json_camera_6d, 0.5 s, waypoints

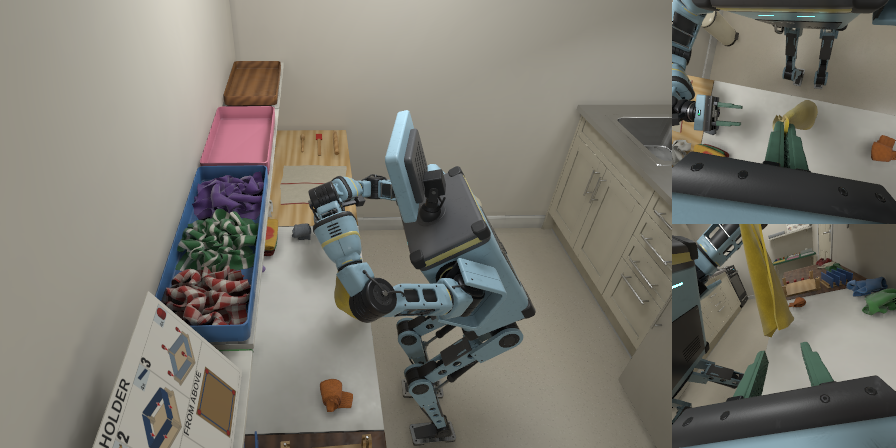R -10 61 1793, 16 84 -53, -98 10 -14, 46. L 28 35 1512, 29 52 80, 4 83 -56, 3. Base. Camera 1348, 2 -78 -62
{"right": {"position": [-0.010, 0.061, 1.793], "rotation": [0.060, -0.540, -0.839, -0.985, 0.104, -0.138], "gripper": 0.046}, "left": {"position": [0.028, 0.035, 1.512], "rotation": [0.956, -0.195, -0.217, 0.043, 0.830, -0.556], "gripper": 0.003}, "base": [0.000, 0.000, 0.000]}

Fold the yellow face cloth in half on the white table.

{"right": {"position": [0.013, 0.078, 1.778], "rotation": [0.020, -0.565, -0.825, -0.999, 0.019, -0.038], "gripper": 0.046}, "left": {"position": [0.028, 0.035, 1.512], "rotation": [0.956, -0.195, -0.218, 0.042, 0.830, -0.557], "gripper": 0.004}, "base": [0.000, 0.000, 0.000]}
